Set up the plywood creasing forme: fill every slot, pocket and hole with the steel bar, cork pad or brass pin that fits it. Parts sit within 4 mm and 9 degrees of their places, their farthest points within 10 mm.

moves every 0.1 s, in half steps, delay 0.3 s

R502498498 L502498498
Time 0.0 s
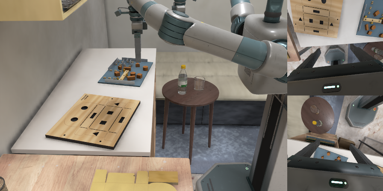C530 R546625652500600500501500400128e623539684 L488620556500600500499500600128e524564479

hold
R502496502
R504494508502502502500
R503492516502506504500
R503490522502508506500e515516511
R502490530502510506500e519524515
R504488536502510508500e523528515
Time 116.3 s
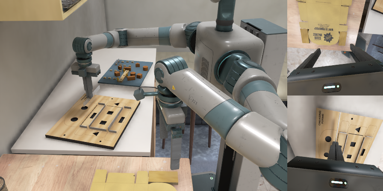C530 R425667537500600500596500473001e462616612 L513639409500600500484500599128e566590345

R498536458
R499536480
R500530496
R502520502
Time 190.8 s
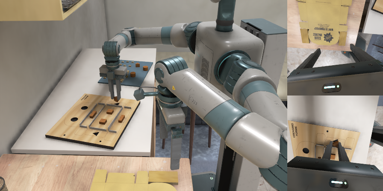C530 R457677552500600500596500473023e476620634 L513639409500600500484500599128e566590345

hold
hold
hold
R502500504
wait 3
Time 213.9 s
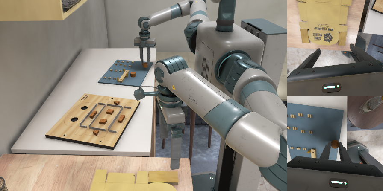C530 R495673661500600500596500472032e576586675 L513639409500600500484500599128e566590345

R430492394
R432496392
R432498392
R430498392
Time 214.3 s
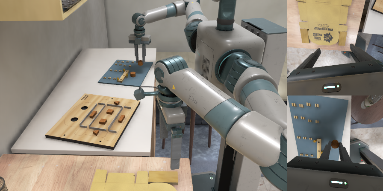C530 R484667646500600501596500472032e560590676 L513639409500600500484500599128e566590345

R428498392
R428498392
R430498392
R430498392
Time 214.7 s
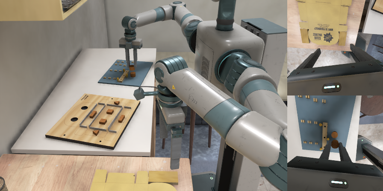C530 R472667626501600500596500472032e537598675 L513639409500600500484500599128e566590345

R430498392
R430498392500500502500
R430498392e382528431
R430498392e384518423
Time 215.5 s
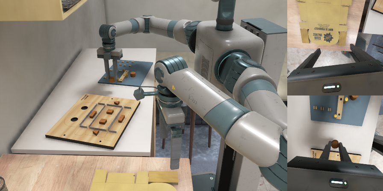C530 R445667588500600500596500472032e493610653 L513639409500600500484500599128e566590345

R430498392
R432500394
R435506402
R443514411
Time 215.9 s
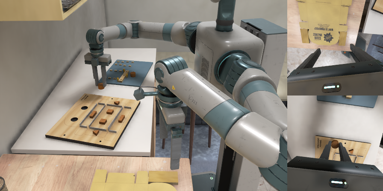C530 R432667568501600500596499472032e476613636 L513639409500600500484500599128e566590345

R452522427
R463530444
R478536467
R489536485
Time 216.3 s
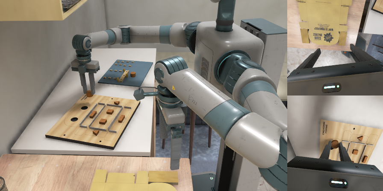C530 R421669551501600501596499472032e465615619 L513639409500600500484500599128e566590345

R498530498
R500520502
R502510502
hold
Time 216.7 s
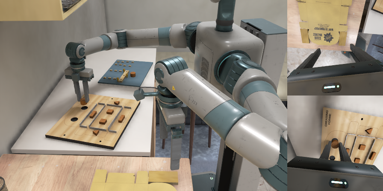C530 R417675544500600500596500472032e463618615 L513639409500600500484500599128e566590345

hold
hold
hold
hold
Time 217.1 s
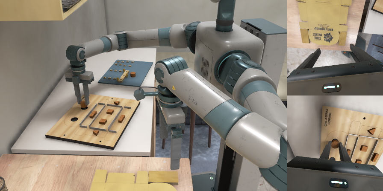C530 R417677544500600500596500472032e464619615 L513639409500600500484500599128e566590345

hold
R502498504
hold
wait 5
R502504500
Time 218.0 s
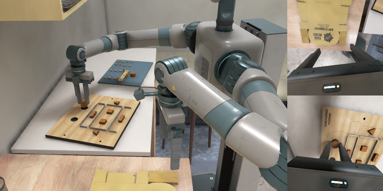C530 R417677545500600500596500472032e464619615 L513639409500600500484500599128e566590345

R502508500
R502510500
R502510502
R502512502
R502514502
R502518502
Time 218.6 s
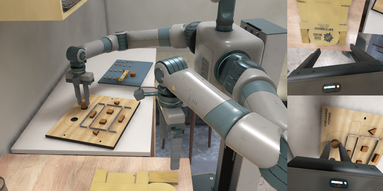C530 R417679545500600500596500472032e464620615 L513639409500600500484500599128e566590345

R502520502e500504498
R502524502
R502526502
R502522502
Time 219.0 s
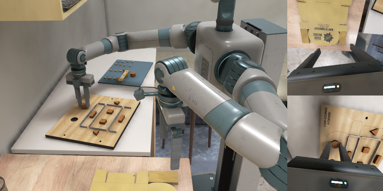C530 R417682545500600500596500472032e464621615 L513639409500600500484500599128e566590345

hold
hold
hold
R502510502
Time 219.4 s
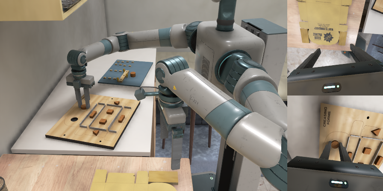C530 R416683545499600500596501472032e464621615 L514639409500600500484500599128e566590345

R502502502500500498510
R502500502500500500505
R502496502500500500500
R504494502
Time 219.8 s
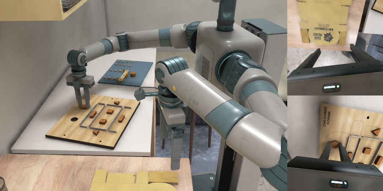C530 R416683545500600500596500472041e464621615 L513639409500600500484500599128e566590345

R504492502
R502484502
R502470502
R505454510
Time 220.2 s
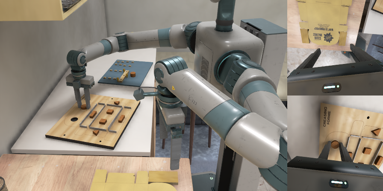C530 R417683545500600500596500472037e464621615 L513639409500600500484500599128e566590345

R515444521500500500510
R531446548500498500500
R548458573
R561474596
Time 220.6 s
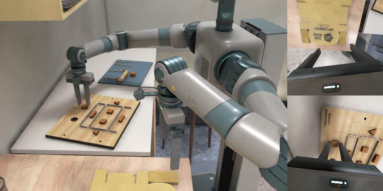C530 R417676546500600500596500472047e464618617 L513639409500600500484500599128e566590345

R568488606500498498500
R568494608500496498500
R568498608
R570500608500496498500e585482595
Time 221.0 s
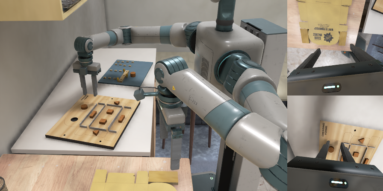C530 R427671561499600500596501473047e473615632 L513639409500600500484500599128e566590345

R570500608
R568498608500496500500
R568498608
R568498608
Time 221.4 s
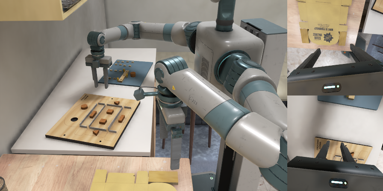C530 R439671580500600500597500475047e488612649 L513639409500600500484500599128e566590345

R570498608500498498500
R570498606500496498500
R570498606
R570500606500496500500
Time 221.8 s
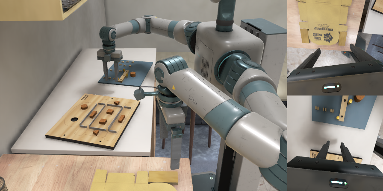C530 R451671600499600500597501477047e507608663 L513639409500600500484500599128e566590345

R568500606
R565502600
R559502591500498498500
R552506579
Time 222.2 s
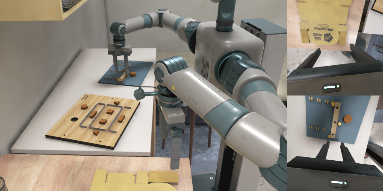C530 R463671619499600500598500479047e529602673 L513639409500600500484500599128e566590345

R542510566502498500500
R533514550
R524516535
R515516521500498500500
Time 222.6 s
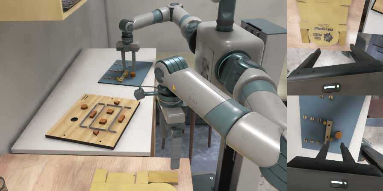C530 R472672634500600500598500480047e546595676 L513639409500600500484500599128e566590345

R507514510
R504508504
hold
hold
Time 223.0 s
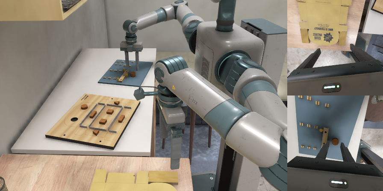C530 R475675639500600500598500481047e550593676 L513639409500600500484500599128e566590345

hold
hold
hold
R502498498
R502498496
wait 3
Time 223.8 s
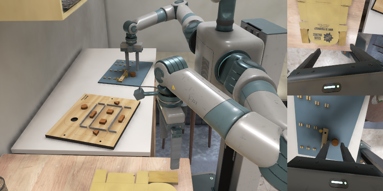C530 R475676639500600500598500481047e550593676 L513639409500600500484500599128e566590345

R502510500500500500496
R502520500
R502528500
R502526500
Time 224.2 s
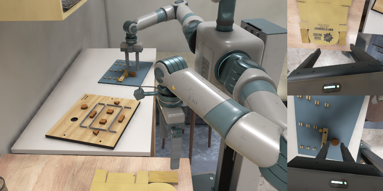C530 R475676639500600500598500481043e550593676 L513639409500600500484500599128e566590345

R502522500
R502514500
R502508500
hold
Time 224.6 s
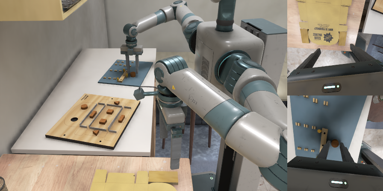C530 R475681639500600500598500481043e549594676 L513639409500600500484500599128e566590345

hold
R500498498500500500460
R502498498500500500460
R502498498500500500460
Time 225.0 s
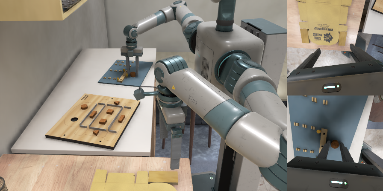C530 R475682639500600500598500481043e549594676 L513639409500600500484500599128e566590345

hold
hold
R502498500500500500490
R502498500500500500490
R502498500500500500490
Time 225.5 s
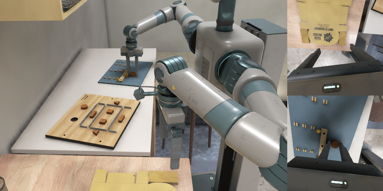C530 R475682639500600500598500481032e549594676 L513639409500600500484500599128e566590345

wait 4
R502484500
R502466500
R500444498
R498430492
R482434463500502500500
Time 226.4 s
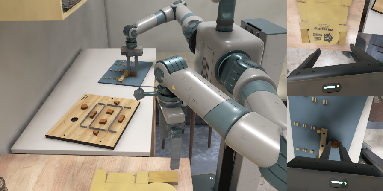C530 R475680639500600500598500481032e549594676 L513639409500600500484500599128e566590345

R464448432
R447470401500502500500
R438484386500502500500
R434492382e368548469
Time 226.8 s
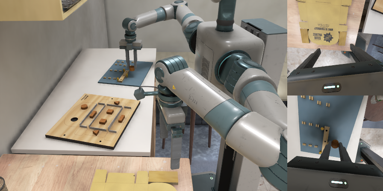C530 R472669633500600500598500480032e545595676 L513639409500600500484500599128e566590345

R437496380500504500500e364542456
R437496380
R437498380
R437498380500502502500
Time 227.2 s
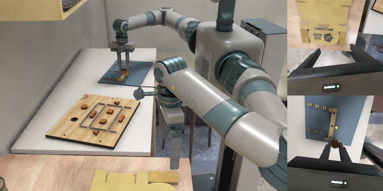C530 R461667613500600500598500479032e523603670 L513639409500600500484500599128e566590345

R437498380
R437498380498502502500
R435498380498502502500
R435498380500504502500
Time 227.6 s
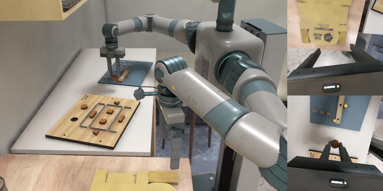C530 R449667591500600500597500477032e500609658 L513639409500600500484500599128e566590345

R437498380
R437498380e408510393
R436500382500502500500e416504391
R436498382
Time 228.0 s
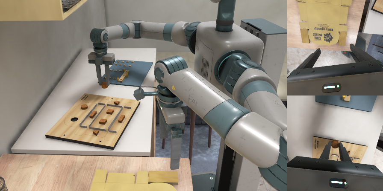C530 R437667570500600500597500476032e480614641 L513639409500600500484500599128e566590345

R436498382498504502500
R436498382
R436500384
R440504390500502502500
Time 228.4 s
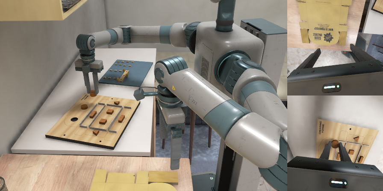C530 R425667548501600500597499474032e466614621 L513639409500600500484500599128e566590345

R445512401
R454522419500502502500
R465532438
R478538463
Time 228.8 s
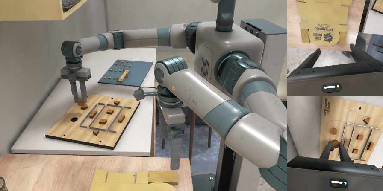C530 R414668528501600501596499473032e457614600 L513639409500600500484500599128e566590345

R489538483
R498530496
R500522502
hold
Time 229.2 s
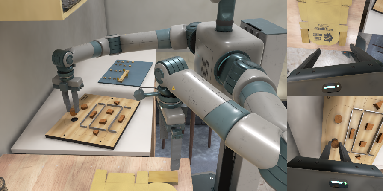C530 R409675519501600501596500473032e455617590 L513639409500600500484500599128e566590345

R502504502
hold
hold
hold
